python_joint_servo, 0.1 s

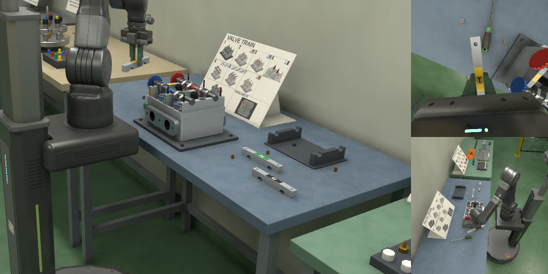R joints -48 24 104 0 52 18, 362 242 195, 0 1 -100, 50 -87 -1, 18. Torso joints 545. Base. Camera -647 -1530 695, 57 74 -36, 81 -59 5
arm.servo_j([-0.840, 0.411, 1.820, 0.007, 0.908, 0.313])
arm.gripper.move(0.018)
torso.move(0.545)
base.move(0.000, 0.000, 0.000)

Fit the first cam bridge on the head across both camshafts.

arm.servo_j([-0.788, 0.368, 1.827, -0.004, 0.950, -0.125])
arm.gripper.move(0.000)
